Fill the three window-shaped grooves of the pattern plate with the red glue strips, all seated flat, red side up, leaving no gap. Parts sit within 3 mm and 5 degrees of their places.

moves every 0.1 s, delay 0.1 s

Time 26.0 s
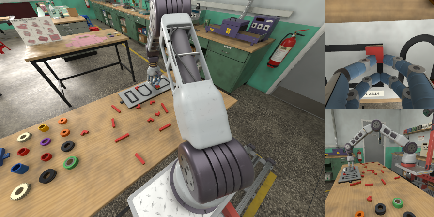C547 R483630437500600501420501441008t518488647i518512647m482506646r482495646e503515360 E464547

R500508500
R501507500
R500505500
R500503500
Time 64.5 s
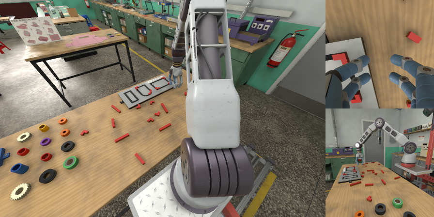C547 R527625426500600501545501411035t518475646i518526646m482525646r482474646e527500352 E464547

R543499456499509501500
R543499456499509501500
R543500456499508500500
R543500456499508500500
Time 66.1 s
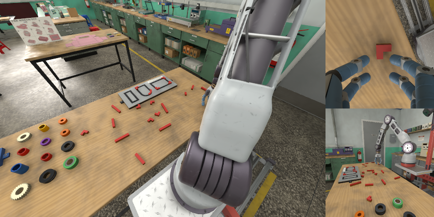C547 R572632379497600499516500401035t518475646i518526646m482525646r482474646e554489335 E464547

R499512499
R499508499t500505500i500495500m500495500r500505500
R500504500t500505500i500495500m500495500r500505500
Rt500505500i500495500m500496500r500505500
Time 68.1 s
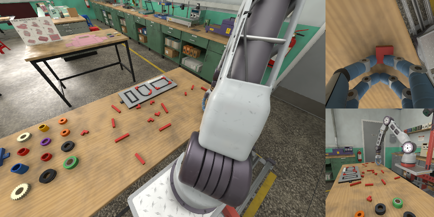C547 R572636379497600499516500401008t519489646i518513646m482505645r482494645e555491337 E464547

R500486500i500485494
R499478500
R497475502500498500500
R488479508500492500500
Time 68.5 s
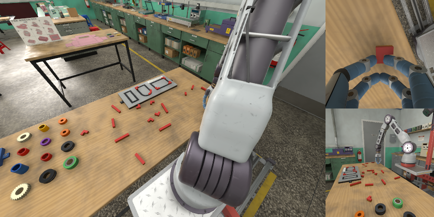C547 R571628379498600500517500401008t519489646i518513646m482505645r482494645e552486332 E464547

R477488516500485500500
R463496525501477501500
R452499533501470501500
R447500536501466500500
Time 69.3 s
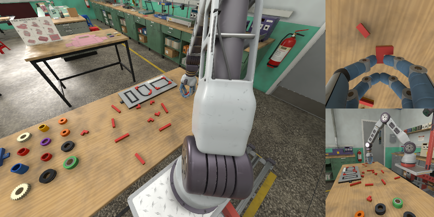C547 R533625405498600500585501447008t519489646i518513646m482505645r482494645e530491343 E464547

R446500537501466500500
R446500536501465500500
R446501536502465500500
R446501537502466500500
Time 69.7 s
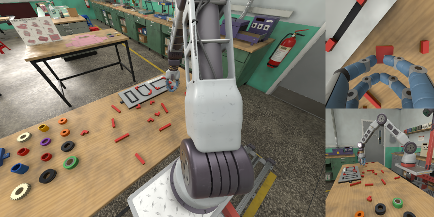C547 R509625421499600500600501497008t519489646i518513646m482505645r482494645e517499351 E464547

R446501537502466500500
R447503536502467500500
R450505534502468500500
R460507527501475500500
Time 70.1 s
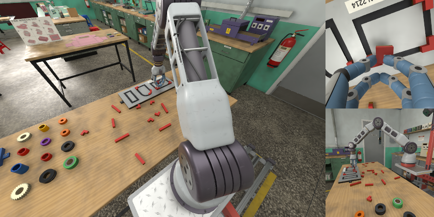C547 R486626437500600502589499545008t519489646i518513646m482505645r482494645e505512359 E464547

R473507518501483500500
R486506510501491500500
R495504504501497500500
hold
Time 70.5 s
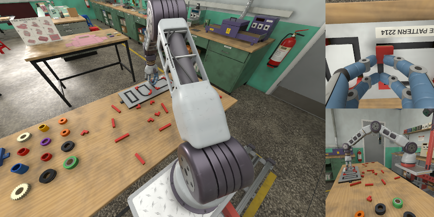C547 R479628442500600503580498559008t519489646i518513646m482505645r482494645e501518362 E464547

hold
hold
R501502499499500500500
R501504499
R501507500499500499500
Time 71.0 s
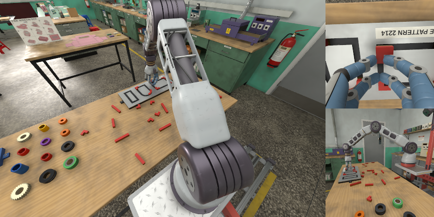C547 R479629442500600502580499559008t519489646i518513646m482505645r482494645e501519362 E464547

R500507500
R500507500
R500505500
R500504500
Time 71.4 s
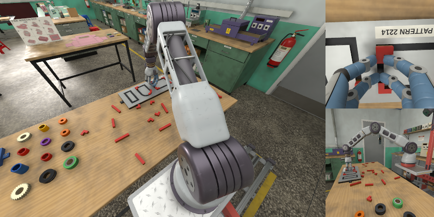C547 R479632442501600501580498559008t519489646i518513646m482505645r482494645e500521363 E464547

R500502500
hold
hold
hold
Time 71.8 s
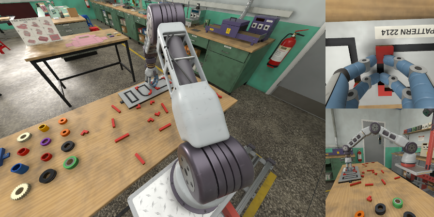C547 R479633442501600502580498559008t519489646i518513646m482505645r482494645e500521363 E464547

R500501500t500505498i500492497m500493497r500507497
Rt500501500i500499500m500499500r500501500
Rt500499500i500501500m500501500r500499500
hold
Rt500498500i500500499m500501499r500499499
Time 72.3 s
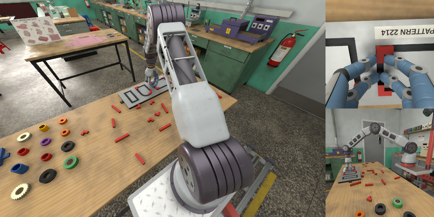C547 R479633442501600502580498559011t518488646i518515646m482507646r482493646e500521363 E464547

Rt500498500i500500499
R501499499t500494500i500504500m500505500r500495500
R501496498t500489501i500510501m500512501r500488501
R501492499t500486500i500513500m500516501r500485501
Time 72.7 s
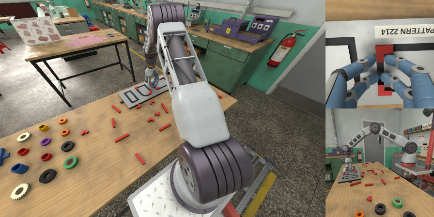C547 R479632441501600502580498559021t518482646i518519646m482512646r482488646e501520363 E464547

R500490500t500492501i500510501m500513501r500487501
R501486500500499500500t500497500i500504500
R503483500500497500500i500500501m500504500r500496500
R514487500500489500500i500498500
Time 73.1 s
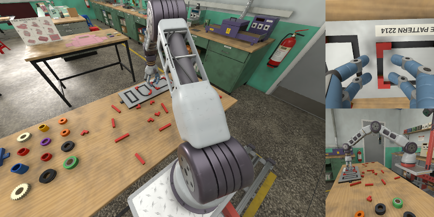C547 R480626441501600502579498561037t518474647i518528647m482524647r482476647e501517361 E464547

R527493499500479500500i500498500
R544496499500468500500
R555499499500459500500
R561500499499454500500
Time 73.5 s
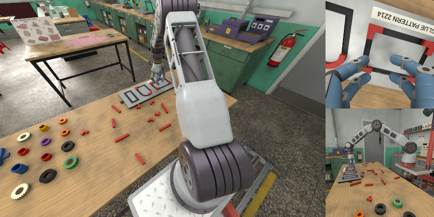C547 R497625441501600502545498589036t518475647i518526647m482525646r482475646e511512360 E464547

R562500498499452500500
R563500498500452500500
R562499499500452500500
R562500499499452500500
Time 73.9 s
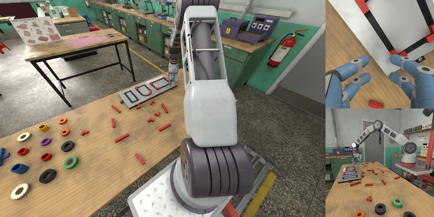C547 R524624440500600502476498597036t518475647i518526647m482525646r482475646e525510360 E464547

R562502499499452500500
R561505499500453500500
R558509499500455499500
R546512499500464499500
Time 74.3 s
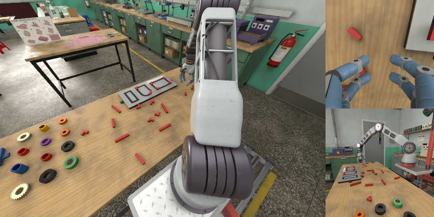C547 R551626439499600501419499559036t518475647i518526647m482525646r482475646e539512361 E464547

R531514499500475499500
R515511499500487500500
R506506500
R501502500500499499500
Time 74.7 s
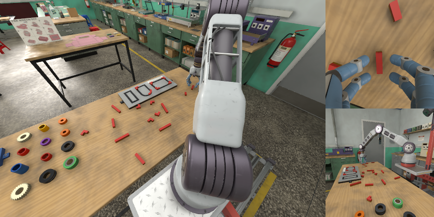C547 R559631439499600500408499539036t518475647i518526647m482525646r482475646e544516362 E464547

hold
R499500500500500500500
hold
hold
R500505500t500502500i500498500m500499500r500501500
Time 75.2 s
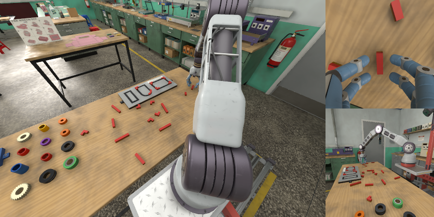C547 R559631439500600500408500538036t518475647i518526647m482525646r482475646e544516362 E464547

R500511500t500505500i500495500m500495500r500505500
R500512501i500495500
R500508501t500505500i500495500m500495500r500505500
R500505500t500505500i500495500m500495500r500505500
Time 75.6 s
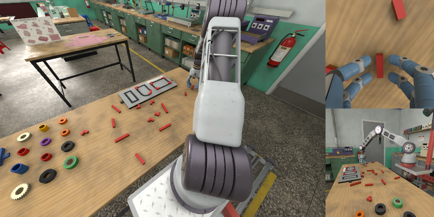C547 R559635439500600500408500538027t518479646i518522647m482521646r482479646e544518364 E464547

Rt500505500i500495500m500495500r500505500
Rt500505500i500495500m500495500r500505500
Rt500505500i500495500m500495500r500505500
Rt500505500i500495500m500495500r500505500
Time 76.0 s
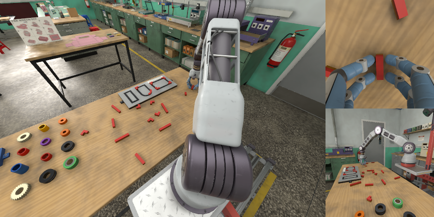C547 R559636439500600500408500538015t518485646i518516647m482516646r482484646e544518364 E464547

Rt500505500i500495500m500495500r500505500
Rt500499500i500499500m500499500r500502500
Rt500504498i500493497m500494497r500506497
Rt500509496i500487494m500488495r500512495
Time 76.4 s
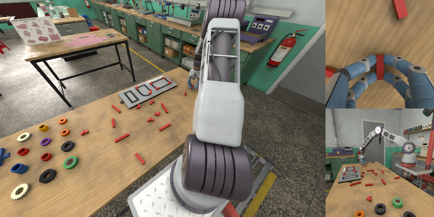C547 R559636439500600500408500538011t518487647i518514647m482514647r482487647e544518364 E464547

Rt500513494i500483492m500483492r500516492
Rm500484493
Rt500511495r500515493
R500499500
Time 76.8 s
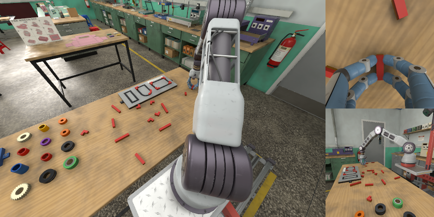C547 R559636439500600500408500538008t518489646i518513646m482512646r482488646e544518364 E464547

R500493500
R500486500
R499479501
R497475502500498500500
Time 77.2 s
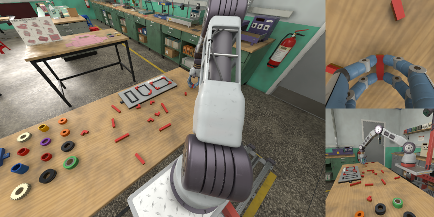C547 R559631439500600500408500538008t518489646i518513646m482512646r482488646e544516362 E464547

R487479505500492500500
R474488511500485500500
R458495517500476500500
R447499522500468500500
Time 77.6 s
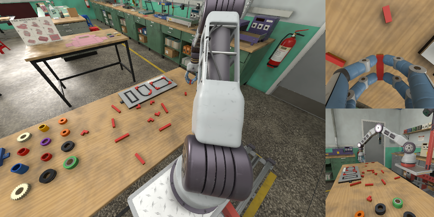C547 R548624444500600500401500517008t518489646i518513646m482512646r482488646e538514362 E464547

R441501524500465500500
R440501524500465500500
R441502524500465500500
R444505523500467500500
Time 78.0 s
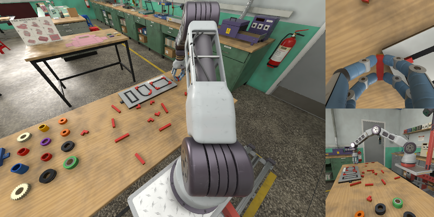C547 R523625454501600500406501465008t518489646i518513646m482512646r482488646e524523368 E464547

R456508518500474500500
R469508512500482501500
R485505506500490501500
R494503502
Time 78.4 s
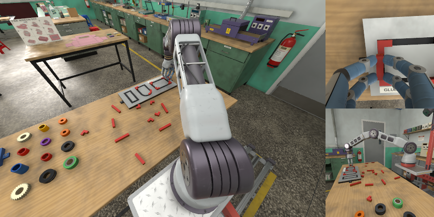C547 R509628460501600499421500439008t518489646i518513646m482512646r482488646e517533372 E464547

hold
hold
hold
R501503501
R501505501
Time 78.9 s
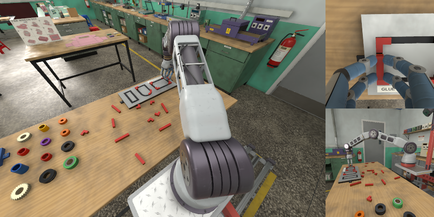C547 R508628460501600500421500439008t518489646i518513646m482512646r482488646e517533372 E464547

R500507500
R500507500
R500507500
R500505500
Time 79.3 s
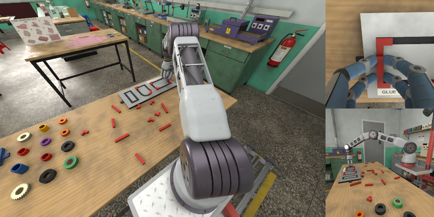C547 R508631460500600500421500439008t518489646i518513646m482512646r482488646e517535373 E464547

R500504500
R500503500
hold
hold
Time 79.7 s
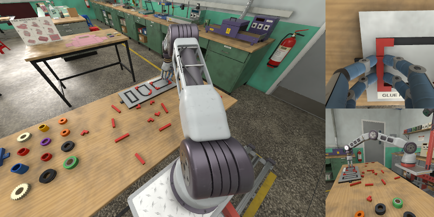C547 R508633460500600500421500439008t518489646i518513646m482512646r482488646e517535373 E464547

R500501500t500508497i500488495m500488495r500511496
Rt500503499i500496499m500496499r500504499
Rt500499500i500501500m500501500r500499500
R500500500
Rt500499500i500501500m500501500r500499500
Rm500501500r500499500
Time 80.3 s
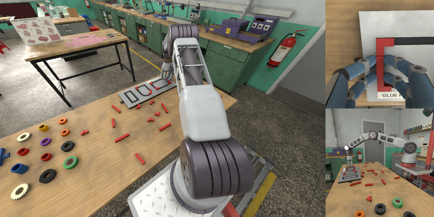C547 R508633460500600500421500439012t518487647i518515647m482514646r482486646e517535373 E464547

R500499500t500497500i500503500m500503500r500497500
R500496500t500492500i500507500m500507500r500492500
R500493500t500490500i500510500m500510500r500489500
R500490500t500491500
R500486500
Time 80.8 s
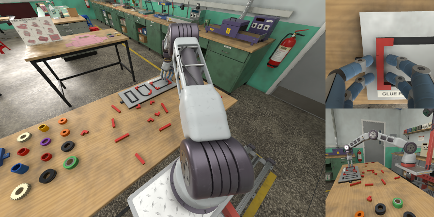C547 R508631460500600500421500439028t518478647i518522647m482522646r482478646e517534372 E464547

R503484499
R513488496
R525493491500499500500
R539496486
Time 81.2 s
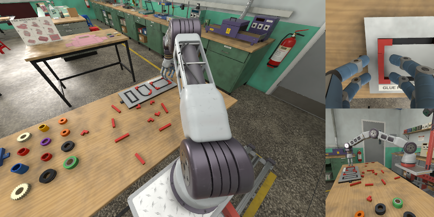C547 R512625459501600500421500439035t518475647i518525647m482525646r482475646e520528370 E464547

R550498482500499500500
R556500480500498500500
R556500479500498500500
R556500480500498500500
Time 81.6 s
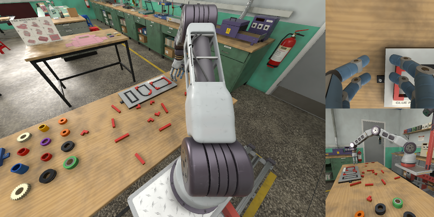C547 R534625451500600500422500437035t518475647i518525647m482525646r482475646e532519366 E464547

R556499480
R557500480500499500500
R557501480500498500500
R556505480
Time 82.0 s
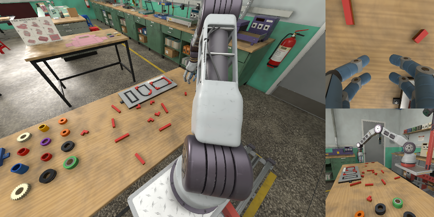C547 R558625442500600501424500435035t518475647i518525647m482525646r482475646e545514361 E464547

R552509481500498500500
R541512485
R528514489
R515510495
